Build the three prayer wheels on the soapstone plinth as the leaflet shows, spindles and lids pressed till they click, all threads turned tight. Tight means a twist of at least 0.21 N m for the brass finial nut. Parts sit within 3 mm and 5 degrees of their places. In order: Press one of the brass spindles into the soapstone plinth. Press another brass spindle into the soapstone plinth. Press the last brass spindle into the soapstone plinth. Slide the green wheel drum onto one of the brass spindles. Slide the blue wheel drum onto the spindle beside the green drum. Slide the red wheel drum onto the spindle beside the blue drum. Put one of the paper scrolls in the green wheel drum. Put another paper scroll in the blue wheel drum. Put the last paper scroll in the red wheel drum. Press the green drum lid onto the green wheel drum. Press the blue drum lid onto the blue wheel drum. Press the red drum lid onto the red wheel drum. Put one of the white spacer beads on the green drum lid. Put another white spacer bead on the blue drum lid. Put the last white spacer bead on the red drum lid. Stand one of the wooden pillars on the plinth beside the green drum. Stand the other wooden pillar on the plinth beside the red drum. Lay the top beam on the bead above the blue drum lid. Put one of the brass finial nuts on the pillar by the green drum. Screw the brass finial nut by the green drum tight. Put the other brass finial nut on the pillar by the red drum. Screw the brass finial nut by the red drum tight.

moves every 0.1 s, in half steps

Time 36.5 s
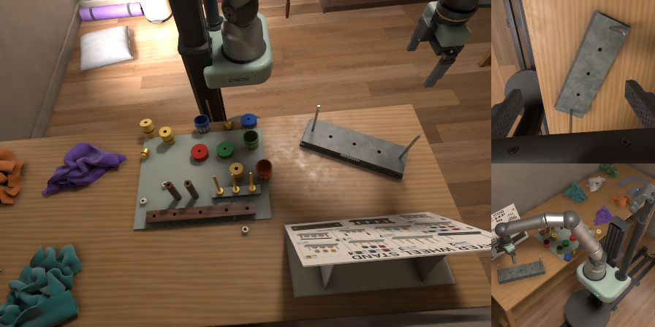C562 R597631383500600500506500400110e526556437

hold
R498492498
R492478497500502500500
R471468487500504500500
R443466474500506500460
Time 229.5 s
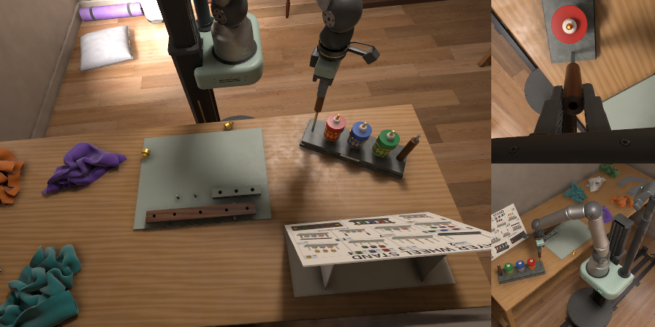C562 R544653386500600500459500409020e499546449

R500512500
R500526500
R500542500
R500554500
R500560500
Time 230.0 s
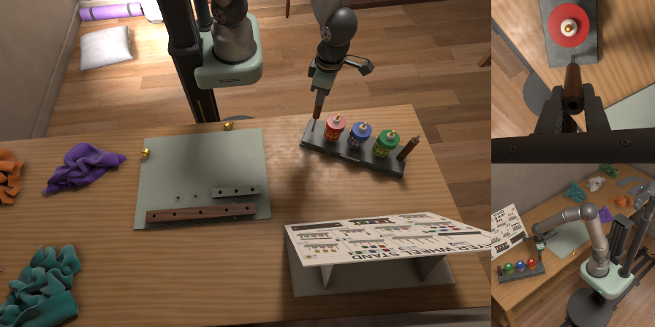C562 R544663386500600500459500409020e503548446

R500560500
R500560500
R500558500
R500550500
R500538500
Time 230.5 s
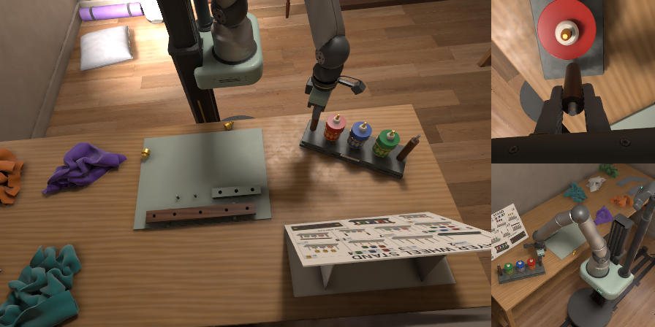C562 R544679386500600500459500409020e511553439

R500526500
R500518500
R500508500
hold
hold
R500500500
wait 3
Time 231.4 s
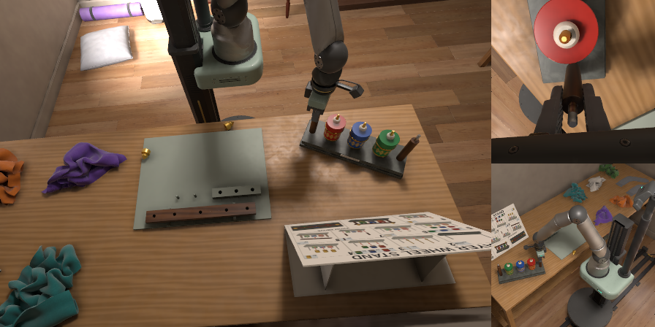C562 R544681386500600500459500409020e513554437

R500500500500500500513
hold
hold
hold
R500496500
R500484500
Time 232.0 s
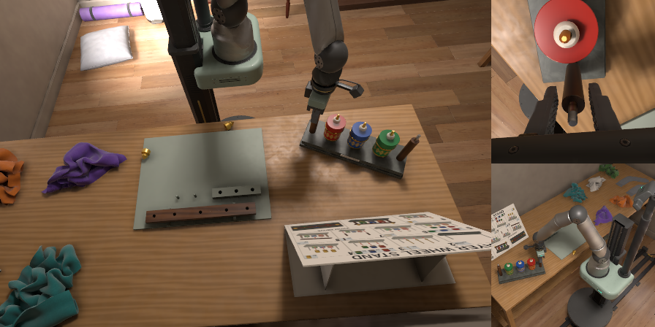C562 R544681386500600500459500409033e513554437

R500462500500498500500
R498434498500496500500
R489414491500494500500
R474406479500492500500
R456418464500490500500
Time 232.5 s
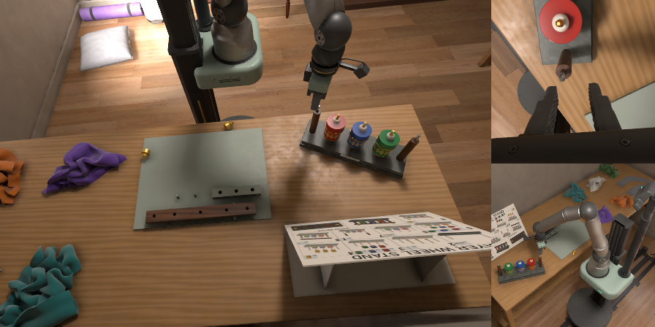C562 R540660383501600499464500407033e502548445

R439442450500490500500
R423468440500490500519
R417490434500486500500
R417506434500482502500
R419518434500484502500
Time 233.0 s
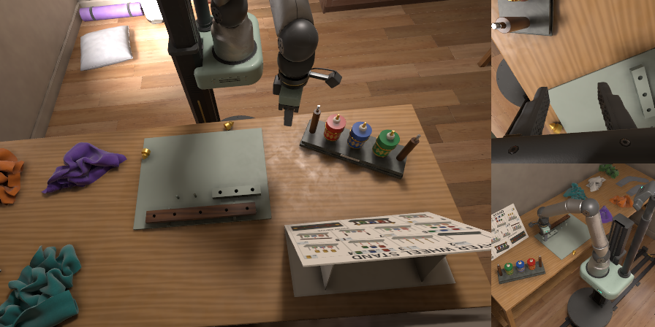C562 R518655367500600500477500403052e497548442

R419528434500488500500
R419532434500488500500
R419536436500490502500
R419538438498492500500
R421538438498490500500
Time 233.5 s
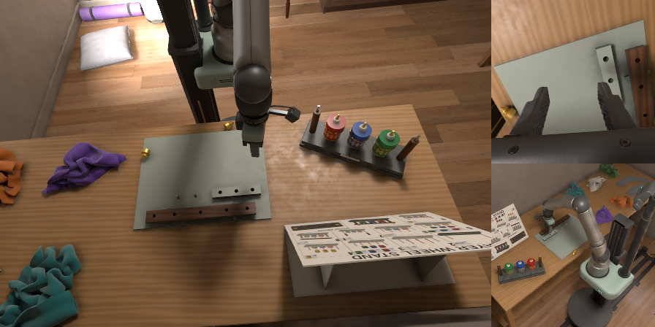C562 R495665350501600500486500401052e497553426

R421538438500490500500
R423538436500490500500
R421540436498488500500
R421542438498486500500
R423546440498486502500
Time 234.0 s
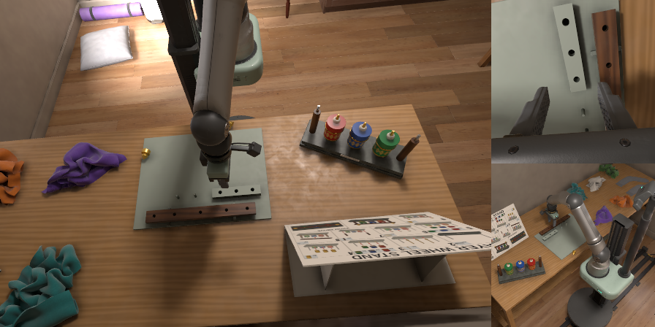C562 R474676333500600500498500400052e491564407

R426548441498486502500
R428552443
R432560445500496500500
R443568454500496500500
R459566468498496500500
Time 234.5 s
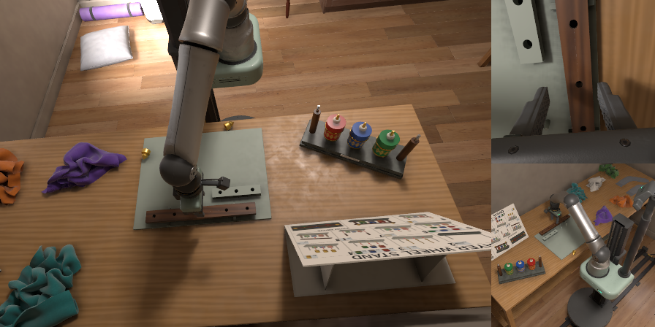C562 R455692319500600501505501400052e481580390

R478552484
R495532494498498500500
R502516500
hold
hold
hold
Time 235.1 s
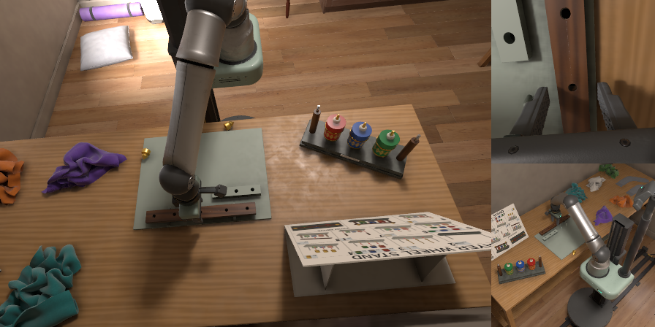C562 R454698318500600500507500400052e478585386

R500508500
R502516500
R502522500
R500522502
R500520502
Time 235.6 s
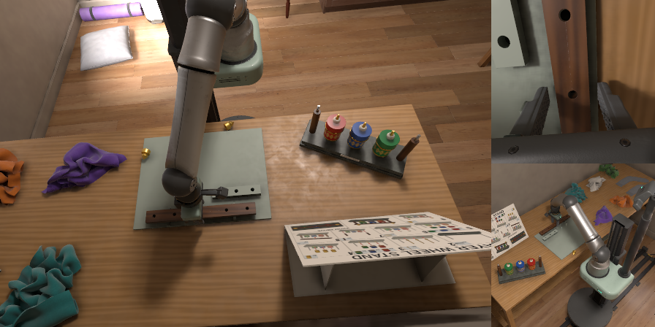C562 R454703318500600500507500400052e478587384

R500516500
R500510500
hold
hold
R500500500500500500471
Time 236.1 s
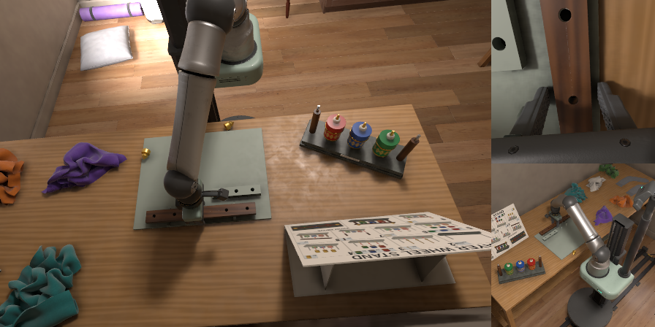C562 R454705318500600500507500400052e478588384

hold
hold
hold
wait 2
R500484500
R504468502500502500500
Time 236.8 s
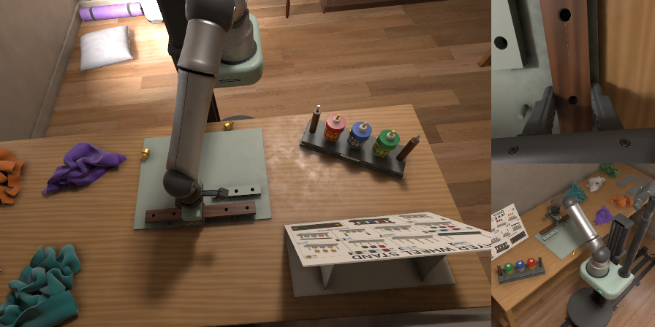C562 R454703318500600500506500400036e478588384

R525448511500504500500
R551434523500504500500
R572434533500504500500
R583444540502504500500
R589452541502508500500e555456549
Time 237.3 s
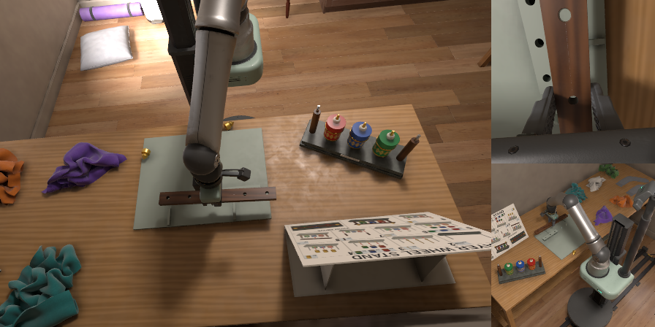C562 R471687326500600500502500400036e487575394

R591454543500512500500
R593460545500514500500
R593462545502514500500
R593464543502514500500
R593466543500512500500
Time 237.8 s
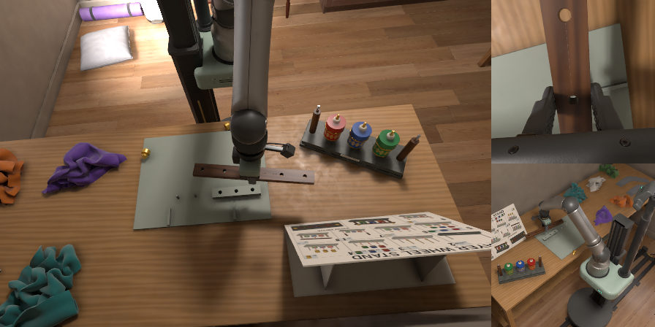C562 R497676337500600500488500401036e500564409

R595468545500510500500
R597470544502510500500
R595470545502510500500
R595468545500510500500
R595470545500510500500
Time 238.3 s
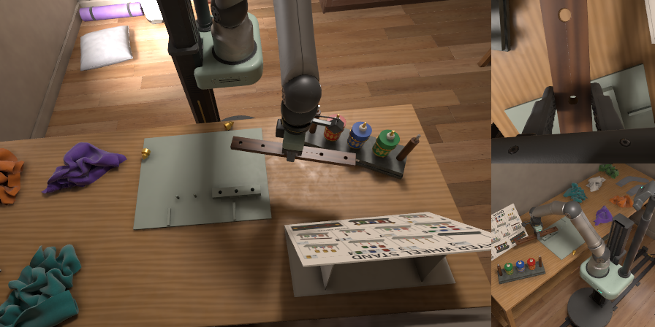C562 R524668349499600500479499402036e509559422

R595470545500510500500
R595472545500510498500
R597472546500512498500
R597476546502516500500
R599478546502516500500
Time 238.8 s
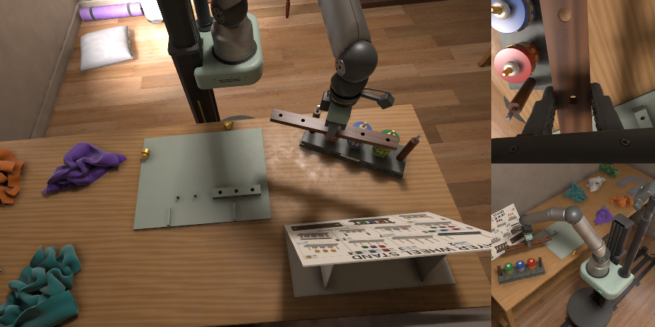C562 R551661361500600500466500406036e516557431

R597484546500512500500
R595490545500508500500
R593504543500506500500
R580520538500506498500e546520513
R551530525
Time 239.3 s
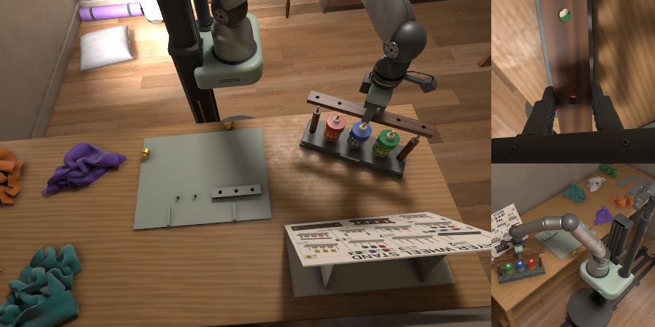C562 R575662372500600500459500409036e527561437

R521530510500502500500
R504518500
R500506500
hold
hold
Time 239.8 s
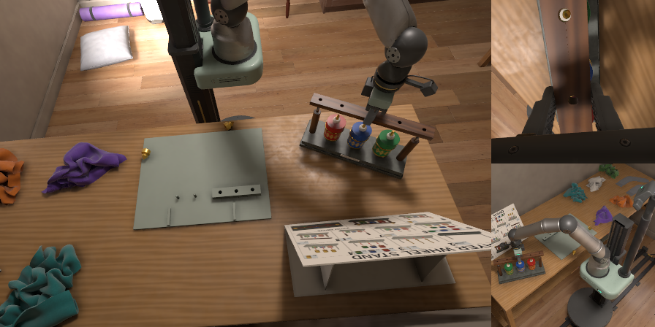C562 R576665372500600500459500409036e530563436

R500508500500500498500
R500516500
R500520500
R500520500
R500520500
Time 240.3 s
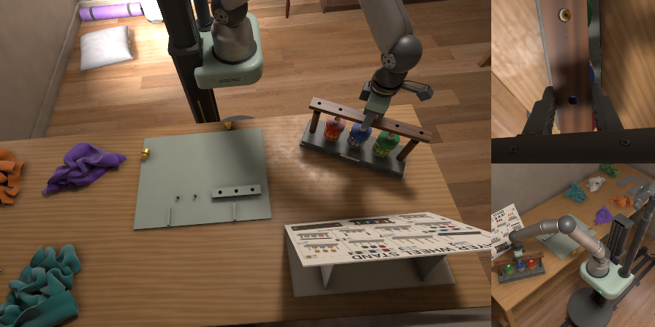C562 R576670372500600500459500409036e531564435

R500518500
R500518500
R500518500
R500518498
R500516500
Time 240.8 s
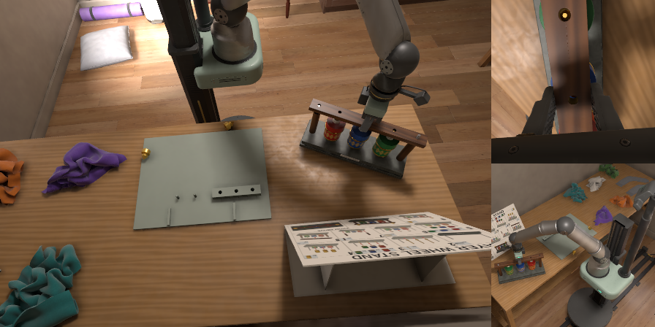C562 R576673372500600500459500409036e532565434

hold
R500514500500500498500
hold
hold
R500500500
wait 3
R500500500500500500511
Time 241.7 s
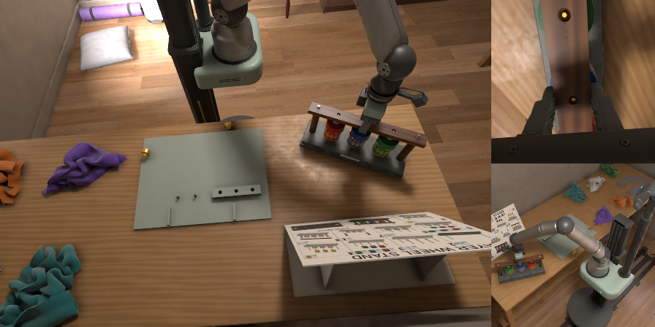C562 R576675372501600500459500409036e532566434

hold
hold
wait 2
R500488500
R500474500500498500500
R496466500502488496500
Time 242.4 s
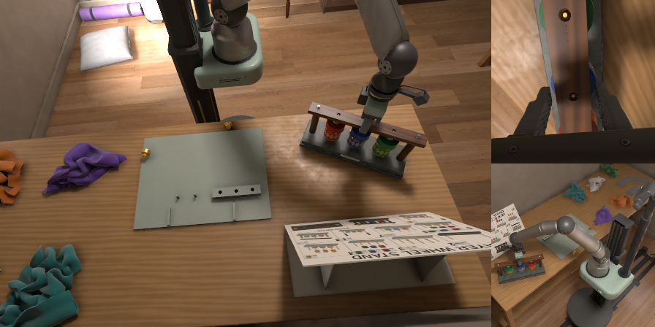C562 R576672372501600500459500409047e531565434

R492462501505476489500
R480464504509472485500
R468466505509470485495
R468476505509468487500
R478486504509468485500
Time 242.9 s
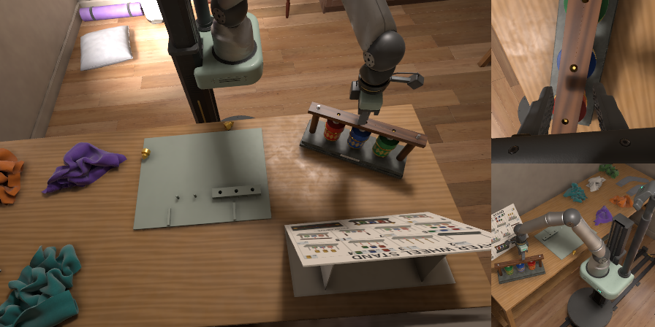C562 R570663373512599507485509402042e520558433

R486492503509468485500
R484490504509466485500
R481492506509466485500
R479492506509468485500
R475492507509468485500
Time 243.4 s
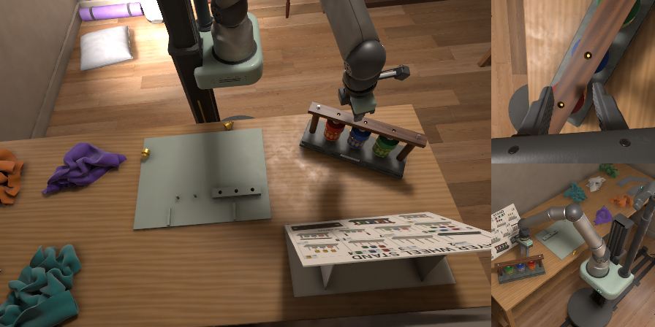C562 R565661375522595520518516403042e512557428

R472492505509468485500
R468492505509468485500
R467490507509466485500
R464490506509466485500
R466492505509468485500
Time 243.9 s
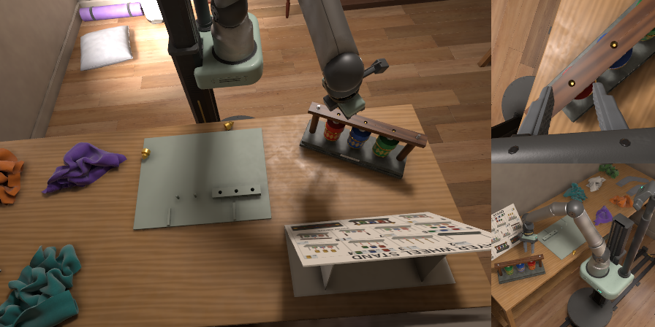C562 R557658377527590535550518415042e506557424

R468494505509468485500
R471494507509466485500
R472496505509466485500
R474496505509468485500
R479496506509468485500
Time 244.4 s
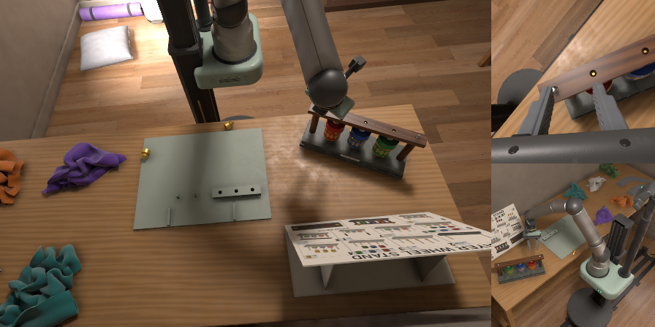C562 R549657378526583550576515437042e503559418

R481498506509466485500
R476500504509468485500
R470502505509470485500
R466508505509468485500
R466518503509468487500
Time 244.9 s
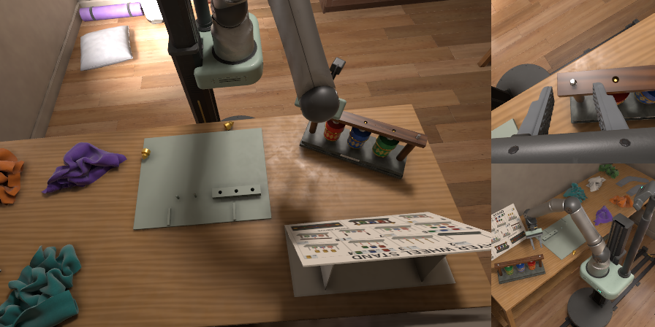C562 R542657380520575563593506464042e501562412

R476522504507472489500
R486520503505478491500
R496512502503488494500
hold
R500500500
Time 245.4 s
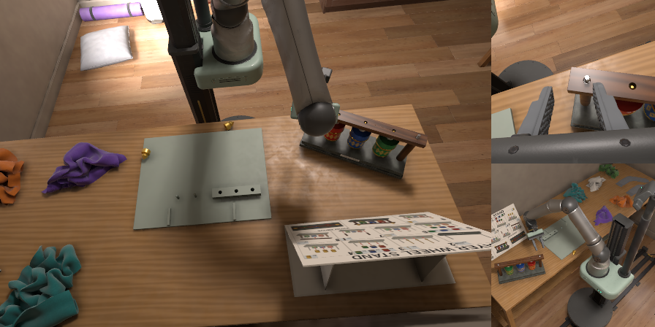C562 R538661381515571569598500480042e501566407

hold
hold
B497500500
B491500500
B482500500
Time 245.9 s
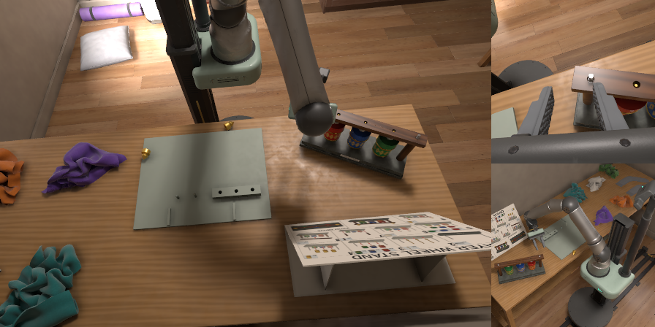C562 R536661381514571569598500480042e499566407

B474499500
B466499501
B460500501
R498500500 B453500500
B447500500
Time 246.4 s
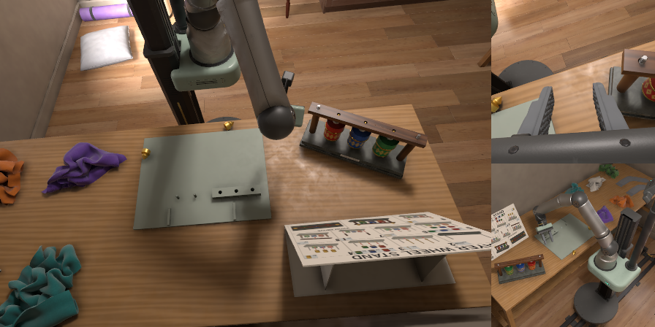C562 R514662379514571569598500480042e480566405

B443500501
B439499501
B435499501
B432500501
B431500501
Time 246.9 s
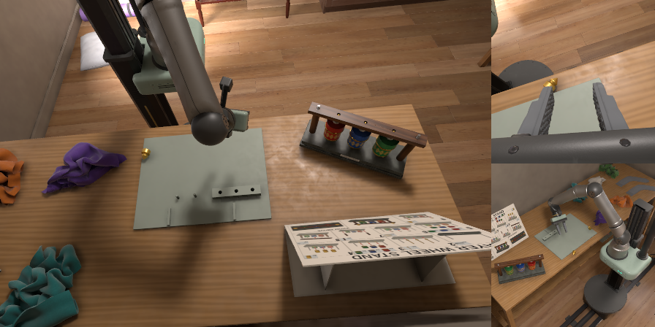C562 R479661377514571569598500480042e446566403

B430500500
B430500500
B431500501
B434500501
B437500501
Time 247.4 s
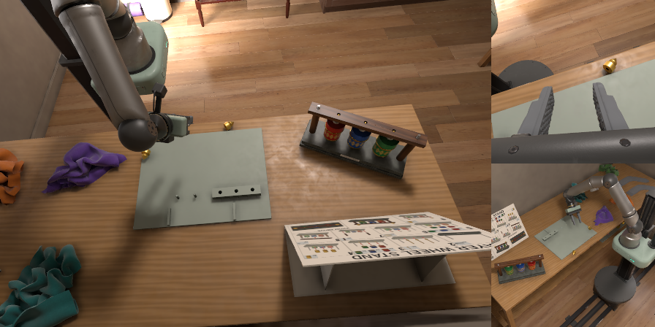C562 R442661375514571569598500480042e408566401

B440500501
B445500500
B450500500
B456500500
B463500501
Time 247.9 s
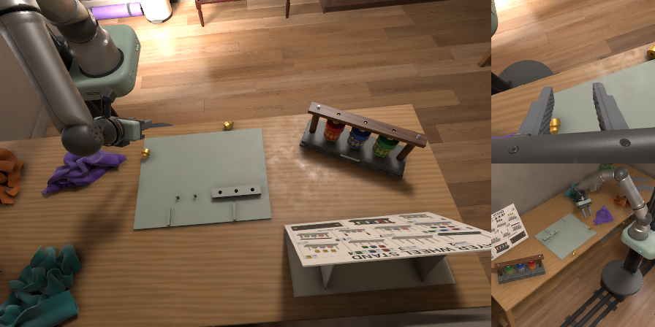C562 R414661373514571569598500480042e379566399

B471500501
B478500500
B485500500
hold
hold
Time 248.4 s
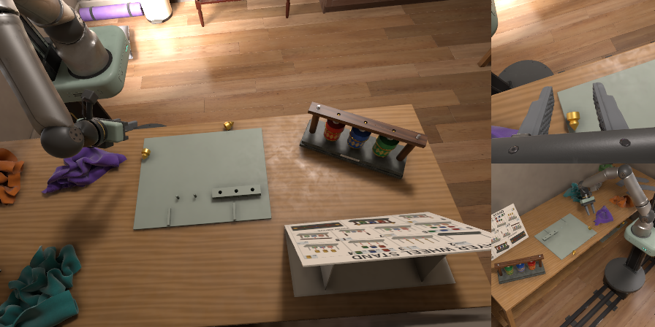C562 R405661373514571569598500480042e368566398

hold
hold
hold
hold
R498492500
R496492500
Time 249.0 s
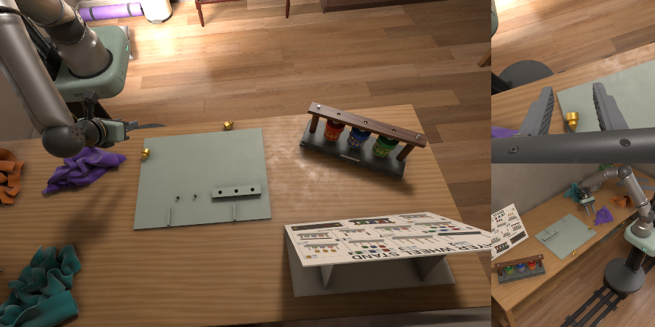C562 R406661373514571569598500481042e368565399

R490528501
R486572501
R488596501
R492602501500502500500
R496600500
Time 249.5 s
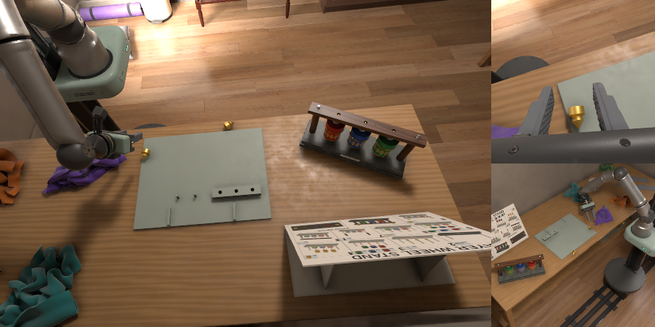C562 R403679373514571569598500480042e370573391

R498590500
R500566500
R500542498
R500520498
hold
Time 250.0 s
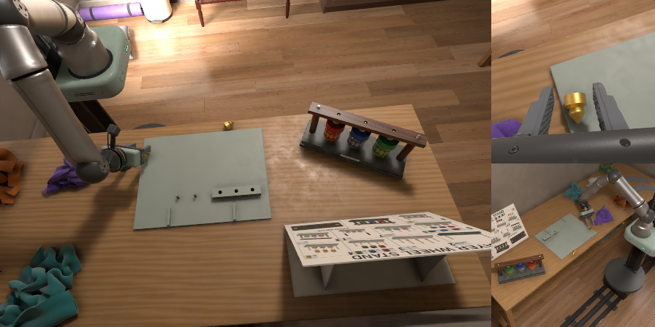C562 R403695373514571569598500480042e372582383

hold
hold
R500506502500494500500
R500514504500490500500
R502522502500490500500
